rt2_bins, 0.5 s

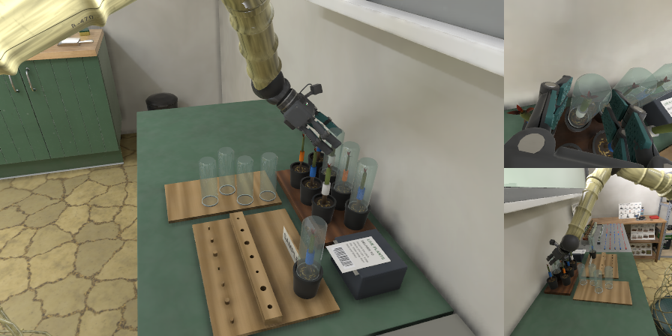R 931 -416 184, 33 -71 -62, -91 -41 -1, 57. Base. Camera 133 -760 644, 66 51 -55, 62 -79 1

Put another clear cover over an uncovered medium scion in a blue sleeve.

0 112 157 151 128 128 128 124 128 128 128
